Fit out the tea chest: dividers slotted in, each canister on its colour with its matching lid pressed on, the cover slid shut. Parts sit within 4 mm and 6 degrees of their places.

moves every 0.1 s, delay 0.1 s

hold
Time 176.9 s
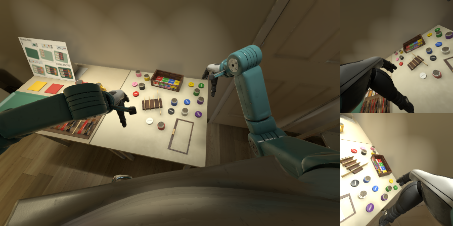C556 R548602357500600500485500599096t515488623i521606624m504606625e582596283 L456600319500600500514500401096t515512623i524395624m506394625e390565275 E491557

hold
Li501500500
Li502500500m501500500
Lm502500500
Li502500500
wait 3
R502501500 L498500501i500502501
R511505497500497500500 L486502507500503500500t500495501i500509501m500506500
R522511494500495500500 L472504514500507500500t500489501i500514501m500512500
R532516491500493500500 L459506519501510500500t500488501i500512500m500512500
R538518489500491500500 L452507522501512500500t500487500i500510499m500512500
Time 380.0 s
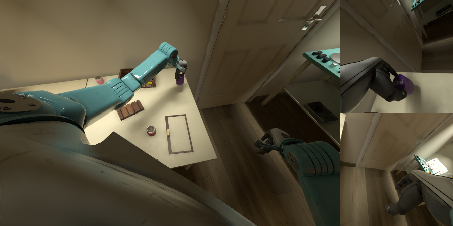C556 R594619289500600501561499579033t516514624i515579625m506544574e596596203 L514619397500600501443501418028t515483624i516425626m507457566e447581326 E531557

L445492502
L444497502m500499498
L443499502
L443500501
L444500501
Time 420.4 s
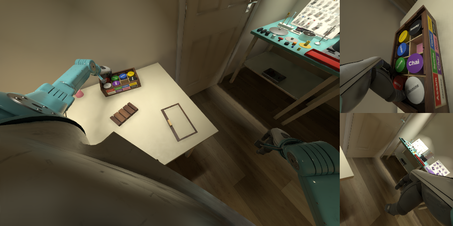C556 R594619289500600501561499579033t516514624i515579625m506544574e596596203 L397640409469594511466499406030t514485624i515424625m507455563e406576313 E531557

hold
Li500495500
Lt501502500i500494500
hold
Li500493500
Lt501503500i500492500
L503493499
L508479497i500491500
L507467496
L501465496t500499500i500499500m500501502
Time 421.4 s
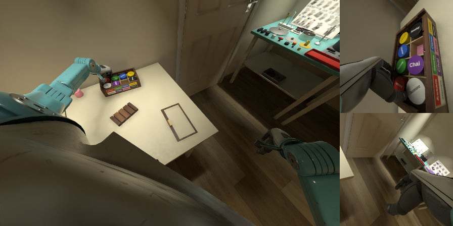C556 R594619289500600501561499579033t516514624i515579625m506544574e596596203 L399634408469594511466499406037t515487624i515416625m507455563e402574310 E531557

L490470492499496498500i500504500m500501506
L476474485498491495500i500505500
L465481478498488492500t500499500m500500506
L459490474498486491500i500502500m500500506
L457498473499485491500
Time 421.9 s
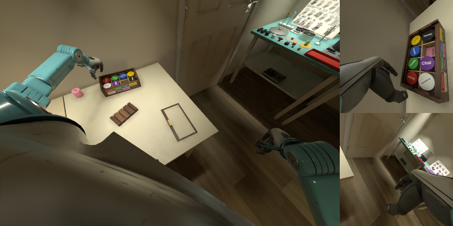C556 R594619289500600501561499579033t516514624i515579625m506544574e596596203 L389621401475597505478500402033t515486624i515420625m507457570e392568303 E531557

L456500473499485492500
L456501472499485492500
L456501472500484492500
L456500472501484492500
L456500472501485492500
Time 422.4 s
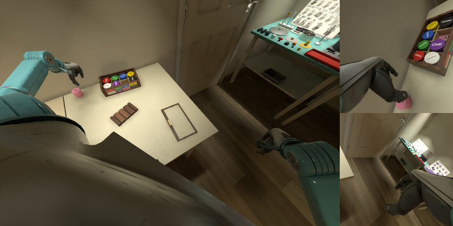C556 R594619289500600501561499579033t516514624i515579625m506544574e596596203 L366621386490600500506500400033t515486624i515421625m507457574e387570292 E531557

L463504475501487493500
L474512483501491495500
L485513490500495498500
L494507497
L499502499500499500500
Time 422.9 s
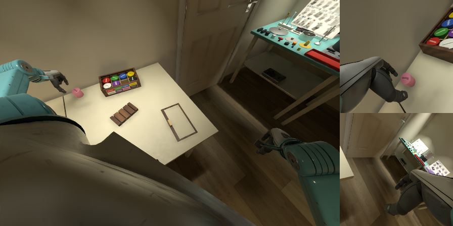C556 R594619289500600501561499579033t516514624i515579625m506544574e596596203 L352625377500600500523500403033t515486624i515421625m507457574e387571289 E531557

hold
L500500500
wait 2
B504502501
B515506504
B528511507
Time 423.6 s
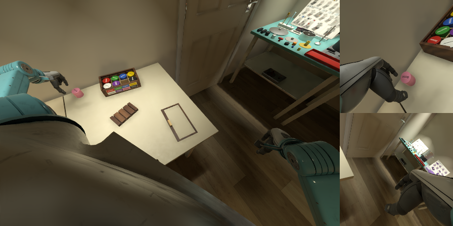C556 R594619289500600501561499579033t516514624i515579625m506544574e596596205 L352625377500600501523501403033t515486624i515421625m507457574e387571291 E531557

B534513509
B530511508
B516506504
hold
hold
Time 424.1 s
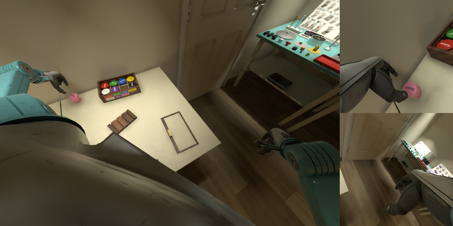C556 R594619289500600500561500579033t516514624i515579625m506544574e596596202 L352625377500600500523500403033t515486624i515421625m507457574e387571288 E531557

hold
hold
hold
hold
L500509500t500502500i500498500
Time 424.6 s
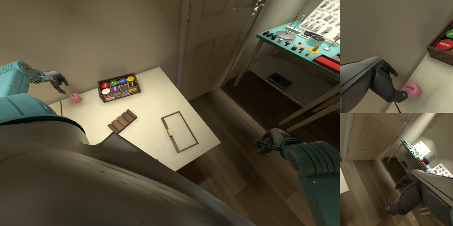C556 R594619289500600501561499579033t516514624i515579625m506544574e596596203 L352625377500600501523500403033t515486624i515421625m507457574e387571289 E531557

L500517500t500503500i500497500
L500514500t500503500i500497500
hold
hold
hold
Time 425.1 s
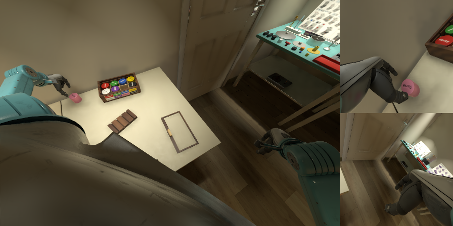C556 R594619289500600501561499579033t516514624i515579625m506544574e596596203 L352629377500600501523500403037t515489624i515418625m507457574e388573290 E531557

L500515502
L499528503499500501500
L499532502
L500526501
L500516499
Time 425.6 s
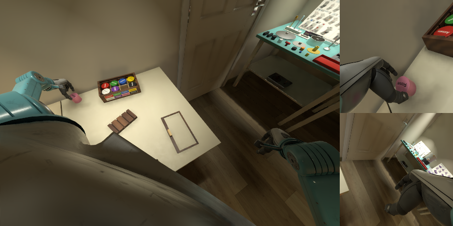C556 R594619289500600501562499579033t516514624i515579625m506544574e596596203 L352641378500600499523500403037t515489624i515418625m507457574e392575295 E531557

hold
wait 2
Lt500494500i500505500
hold
Li500505500
Lt500496500i500505500
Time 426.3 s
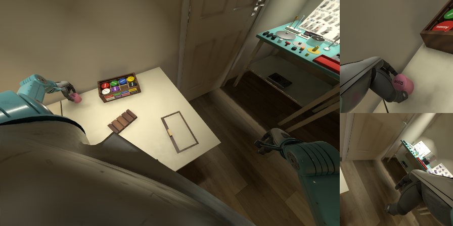C556 R594619289500600501561499579033t516514624i515579625m506544574e596596203 L352642378499600500523500403031t515484624i515421625m507457574e393576296 E531557

Lt500501500i500501500
Lt500496500i500505500
Lt501490499i501509499m500500497
Lt501487498i501512498
L500492501m500500497
L501478501t501487498i501513498m500500497
L505463502500502500500m500500497
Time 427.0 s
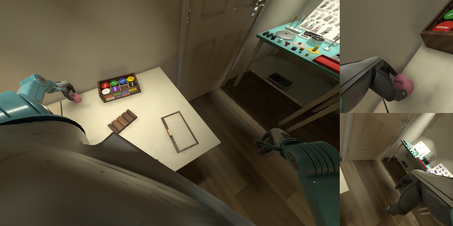C556 R594619289500600501561499579033t516514624i515579625m506544574e596596203 L352640378499600500523500403028t515483624i515424625m507457571e391575294 E531557

L512453504500504500500m500500497
L522453509500507500500
L534460514500511499500m500500497
L544473518500514499500
L550484520500516499500
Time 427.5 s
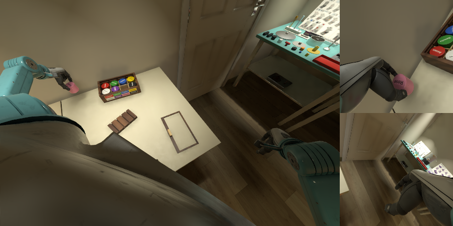C556 R594619289500600501561499579033t516514624i515579625m506544574e596596203 L361620381499600500513500401028t515483624i515424625m507456567e387571290 E531557

L552493521500517500500t500487498m500499498
L553497521500518500500
L554500521500518499500
L554499522500518499500
L553500522500518499500
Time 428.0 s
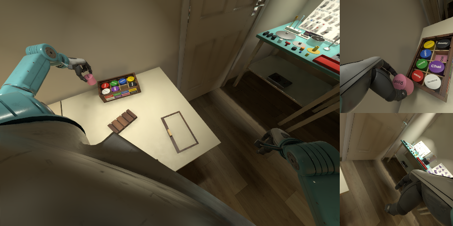C556 R594619289500600501562499579033t516514624i515579625m506544574e596596203 L391616393499600500480500402028t515483624i515424625m507455564e391569300 E531557

L553499521500517499500
L553500521500517499500
L553500522501518499500
L547504519501516499500
L536510514500511500500
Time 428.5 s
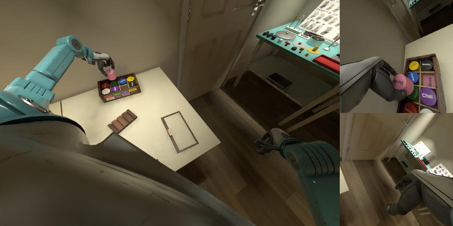C556 R594619289500600501562499579033t516514624i515579625m506544574e596596203 L418616404500600500450500413028t515483624i515424625m507455564e402569314 E531557

L521512508500507500500
L509507504
hold
hold
hold
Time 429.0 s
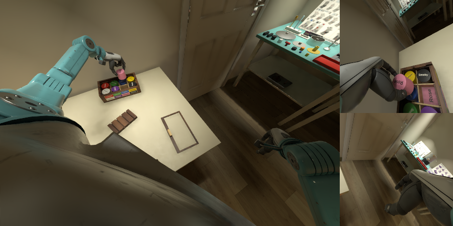C556 R594619289500600501561499579033t516514624i515579625m506544574e596596203 L426620406500600500443500418028t515483624i515424625m507455564e406571317 E531557

hold
B498499500
B497499499
B495499498
B494498498
B493498498
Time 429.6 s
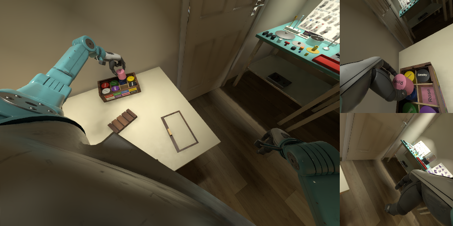C556 R594619289500600501561499579033t516514624i515579625m506544574e596596202 L426620406500600500443500418028t515483624i515424625m507455564e406571317 E531557

B492497497
B491497497
B491497497
B491497497
B491497497
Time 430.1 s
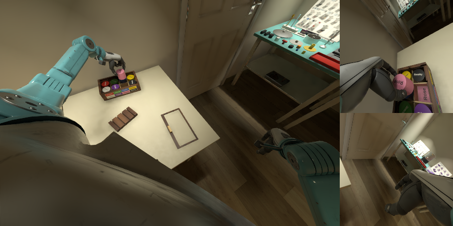C556 R594619289500600501561499579033t516514624i515579625m506544574e596596202 L426620406500600500443500418028t515483624i515424625m507455564e406571317 E531557

B490497497
B491497497
B492497497
B492497497
B493498498
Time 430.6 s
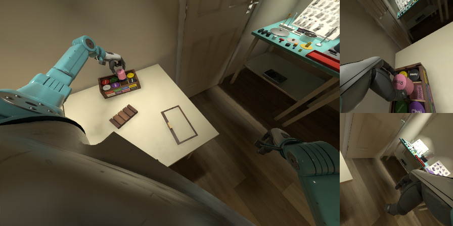C556 R594619289500600501561499579033t516514624i515579625m506544574e596596202 L426620406500600500443500418028t515483624i515424625m507455564e406571317 E531557

B495499499
B496499499
hold
hold
B499500500
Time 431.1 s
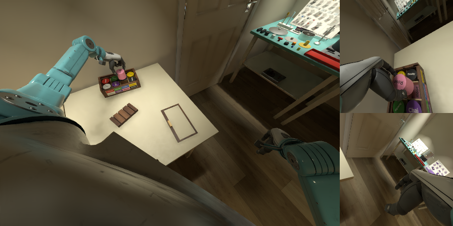C556 R594619289500600501561499579033t516514624i515579625m506544574e596596203 L426620407500600500443500418028t515483624i515424625m507455564e406571317 E531557

hold
hold
hold
hold
hold
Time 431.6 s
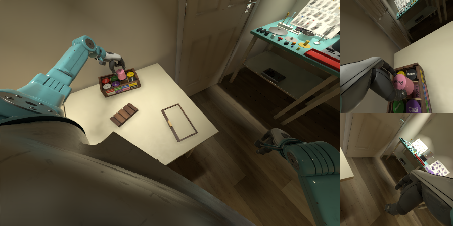C556 R594619289500600501561499579033t516514624i515579625m506544574e596596203 L426620406500600500443500418028t515483624i515424625m507455564e406571317 E531557

hold
L500503499
L500506499
L500505499
hold
hold
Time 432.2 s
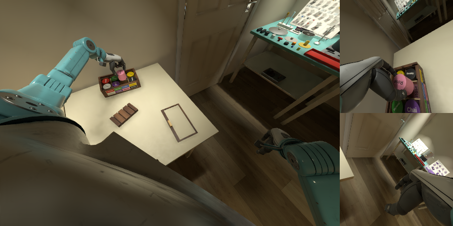C556 R594619289500600501561499579033t516514624i515579625m506544574e596596203 L426621406500600500443500418028t515483624i515424625m507455564e406571317 E531557

L499510501499500500500
L499520502
L500524501499500500500
L500524500
L500525499
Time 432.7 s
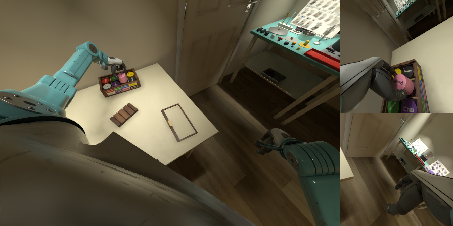C556 R594619289500600501561499579033t516514624i515579625m506544574e596596203 L426629406500600499443499418028t515483624i515424625m507455564e411574318 E531557

L501526499
L500522500
L500517501
L500509500
hold
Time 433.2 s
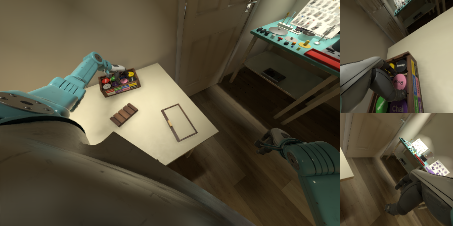C556 R594619289500600501561499579033t516514624i515579625m506544574e596596203 L426640407500600499443499418028t515483624i515425625m507455564e415576320 E531557

hold
hold
Lt500493499i501506499
Lt500499500i500500501
Lt500501500i500499500
Lt500501500i500498500
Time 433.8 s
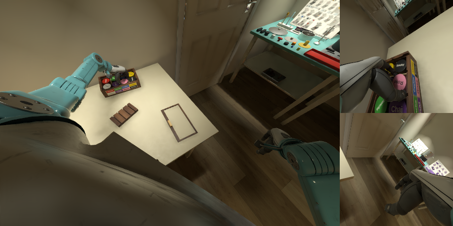C556 R594619289500600501561499579033t516514624i515579625m506544574e596596203 L426640407500600499443500418030t515484624i515424625m507455564e415576320 E531557

Lt500501500i500497500
L500503500t500502500i500496500
Li500495500
hold
Lt500501500i500495501
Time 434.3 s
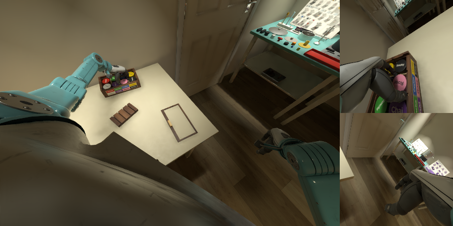C556 R594619289500600501561499579033t516514624i515579625m506544574e596596203 L426640407500600499443500418033t515487624i515422625m507455564e415576320 E531557

Li500495501
L500494500
L500479500i500494500
L500468500i500499500m500500501
L500470499i500502500m500501505
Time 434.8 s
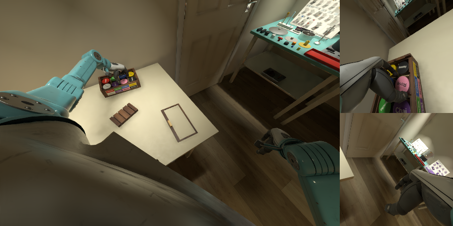C556 R594619289500600501561499579033t516514624i515579625m506544574e596596203 L426632407500600499443499418036t515487624i515417625m507455564e411575318 E531557

L500481499m500501507
Lm500501507
Lt500499500m500500505
Lm499500504
L500499500
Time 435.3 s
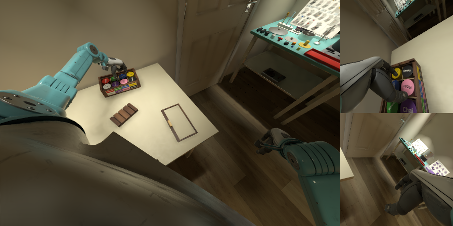C556 R594619289500600501561499579033t516514624i515579625m506544574e596596203 L426628406500600499443499418034t515487624i515419626m507457573e409573318 E531557

hold
L500500500t500503500i501496500m500500504
Lt500510501i503488501m499495522
Lt500519500i505483500m499473543
Lt500522498i506479498m500448545
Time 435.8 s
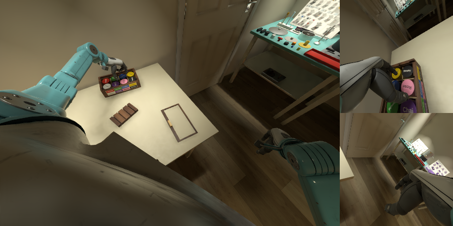C556 R594619289500600501561499579033t516514624i515579625m506544574e596596203 L426628406500600499443499418051t515496625i518408626m505453597e409573318 E531557

Lt500516498i503487498m501447529
Li504492498m501461509
Lm501481500
Li502499500
L502500498500501500500t500498501i501507502m500503500
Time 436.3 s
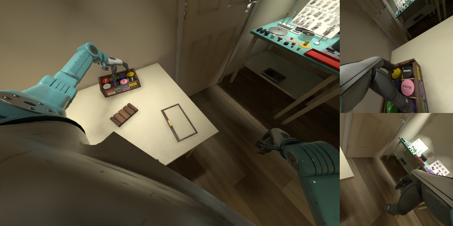C556 R594619289500600501561499579033t516514624i515579625m506544574e596596203 L426628406500600499443499418096t515512623i524394624m506395625e409573318 E531557

L512501488500503500500t500492501i500513501m500511500
L524503476500505500500t500489501i500514501m500512500
L533504467500506500500t500487501i500510500m500512500
L537504464500507500500i500510500m500512500
L538504463500507499500t500495499i500511500m500512500
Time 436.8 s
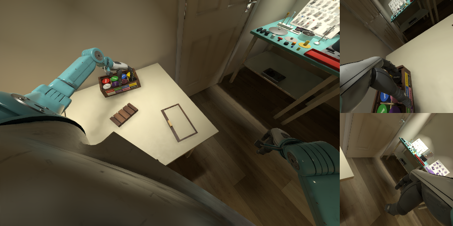C556 R594619289500600501561499579033t516514624i515579625m506544574e596596203 L438629394499600499436499423071t515497626i524411626m506411625e403577309 E531557

L538504463500508499500t500497498i500510500m500512500
L538504463500508499500t500493499i500511500m500512500
L539505462499508500500t500489500i500512500m500512500
L539505462499507500500t500488500i500513500m500512500
L538505463500507499500t500488500i500506500m500505500
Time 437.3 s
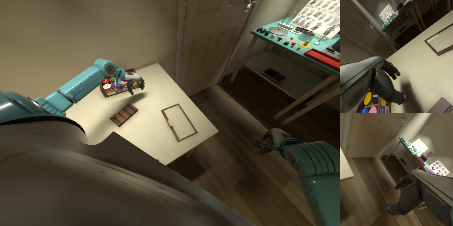C556 R594619289500600501561499579033t516514624i515579625m506544574e596596203 L458631374499600499426499432042t515487625i524430626m506430625e400581300 E531557

L537504463500508499500t500489500i500505500m500505500
L538504463500508500500t500489500m500502500
L538504463500508500500t500499499i500503499m500503499
L538505463500507499500t501495499i500504499m500504499
L538504463499507499500t500497500i500499500m501500500
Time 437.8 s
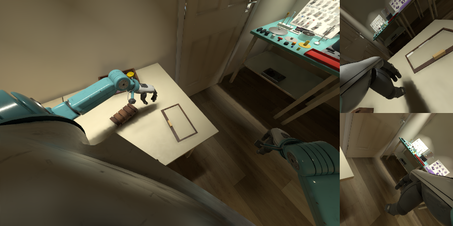C556 R594619289500600501562499579033t516514624i515579625m506544574e596596203 L478633355500600500418500443026t515476624i524436625m506435625e403587295 E531557

L538504464499508500500t500495500i500501500m500501500
L538504464500508500500t500492499i500503499m500502499
L538504464500508500500t500501500i500499500m500499500
L535504465500507499500t500501500
L531503470500506499500t500503501
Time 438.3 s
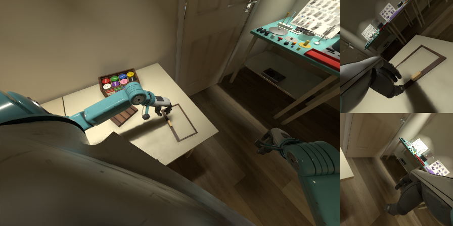C556 R594619289500600501562499579033t516514624i515579625m506544574e596596203 L497635336500600500411500455021t515471624i524436625m506435625e412595293 E531557

L519502481
hold
L500500500500501500500
hold
hold
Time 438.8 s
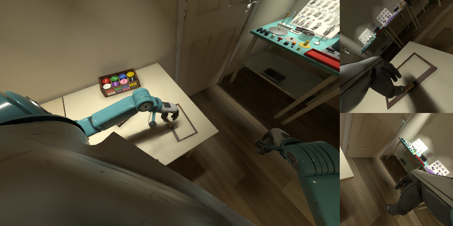C556 R594619289500600501561499579033t516514624i515579625m506544574e596596203 L502636331500600500409500458023t515472624i524434625m507435625e415597292 E531557

L500514501
L500528502
L501532501
L501526500
L500515500
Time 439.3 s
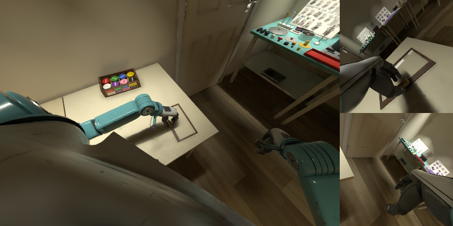C556 R594619289500600501561499579033t516514624i515579625m506544574e596596203 L502647331500600500409500458023t515472624i524434625m507435625e416599289 E531557

L499506500
hold
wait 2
Lt500494500i500505500m500504500
hold
Lt500494500i500505500m500504500
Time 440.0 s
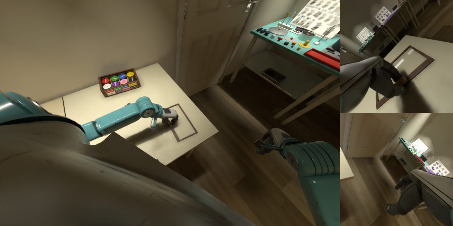C556 R594619289500600501561499579033t516514624i515579625m506544574e596596203 L502649331500600500409500458019t515470625i524437625m507436625e416599289 E531557

Lt500495500i500505500m500504500
Lt500495500i500505500m500504500
Lt500497500i500505500m500504500
Lt500500499i500500499m500502500
L500500500t500492497i499504498m500502498
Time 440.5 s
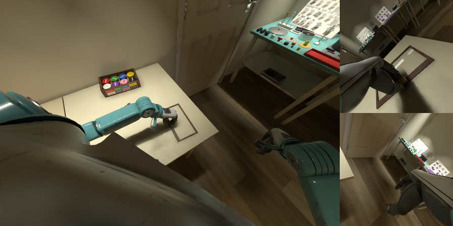C556 R594619289500600501561499579033t516514624i515579625m506544574e596596203 L502649331500600500409500458009t515466625i524442626m507441625e416599289 E531557

Lt501484494i498507497m499505497
Lt502479493i498509497m499507497
L500492500t502481493i498509497m499507497
L500478500t502482494i499510497
L498463501500499500500m500508497e498496507
